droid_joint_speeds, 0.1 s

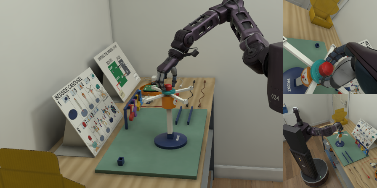R joints 38 128 -50 128 106 -32 7, 322 -397 263, 0 0 -100, 100 6 0, 36, tips 13 15 105, 20 63 105, 5 64 106, -8 34 55, -18 33 48. Torso joints 628. Base. Camera 1028 799 730, -41 -85 -34, -88 46 -7

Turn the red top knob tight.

[0.80, -0.69, -0.27, -0.76, 1.03, -1.31, -2.46, 0.55, 0.000, 0.000, 0.000, 0.000, 0.000, 0.000, 0.000, 0.000, 0.000, 0.000, 0.000, 0.000, 0.003, 0.003, 0.011, 0.000, 0.000, 0.000, 0.00]
